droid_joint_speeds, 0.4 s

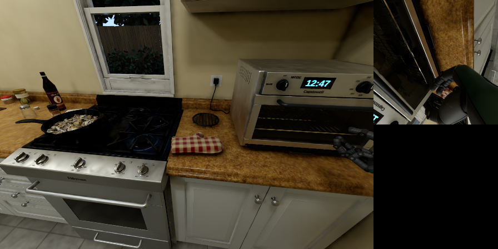R joints 51 83 -38 94 129 -49 123, 590 -342 1136, 64 73 24, 30 5 -95, 32, tips 15 23 124, 24 70 126, 6 70 125, -10 40 66, -22 39 60. Torso joints 637. Base. Head 16 31. Camera 138 19 1382, 82 24 -52, 28 -96 0

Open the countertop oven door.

[0.36, -0.45, -0.03, -0.36, -0.42, -0.27, 0.19, 0.67, 0.000, 0.000, 0.000, 0.000, 0.000, 0.000, 0.000, 0.000, 0.000, 0.000, 0.000, 0.000, 0.000, 0.000, 0.000, 0.000, 0.000, 0.000, 0.000, 0.00, 0.00]
